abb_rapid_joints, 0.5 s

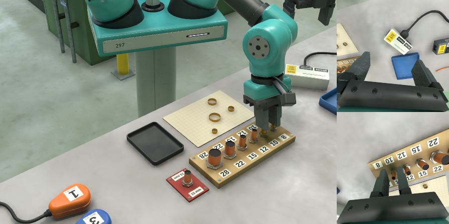R joints -25 68 56 -27 53 -151, 815 70 69, 25 4 -97, 17 -99 0, 21. L joints -9 26 103 -24 57 23, 598 259 192, 0 0 -100, 0 100 0, 94. Camera 1524 -361 729, -76 21 -62, 26 97 0
T_ROB_R: MoveAbsJ [-25.4,67.9,55.8,-27.5,53.2,-150.9], vmax, fine, tool0;
T_ROB_R: g_MoveTo 21.4;
T_ROB_L: MoveAbsJ [-9.3,26.1,102.5,-23.8,57.1,23.4], vmax, fine, tool0;
T_ROB_L: g_MoveTo 94.0;

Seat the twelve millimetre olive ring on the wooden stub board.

T_ROB_R: MoveAbsJ [-23.0,55.7,74.7,-30.2,46.4,-149.0], vmax, fine, tool0;
